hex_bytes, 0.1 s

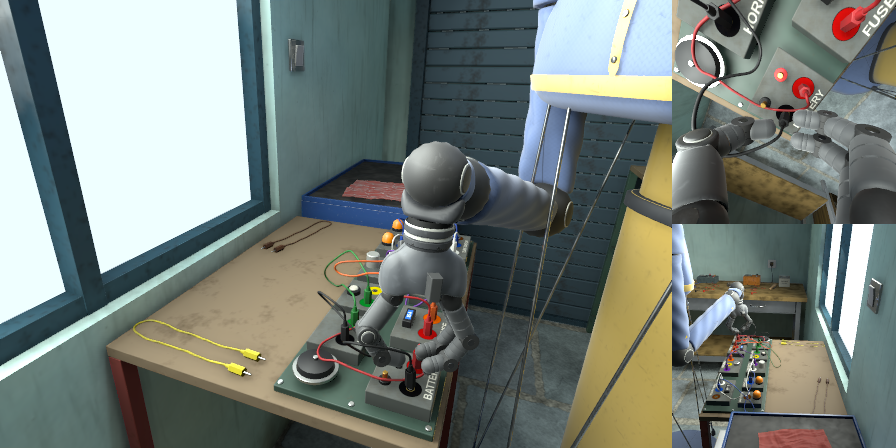R 106 376 444, -5 100 -6, 99 5 9, 18, tips 0 -21 158, 15 19 160, -15 19 160. Base. Camera 453, 0 36 93, 100 -1 0

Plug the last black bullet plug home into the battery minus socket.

80281B7FC78C7D686CE08800800800800800800800800800800800800
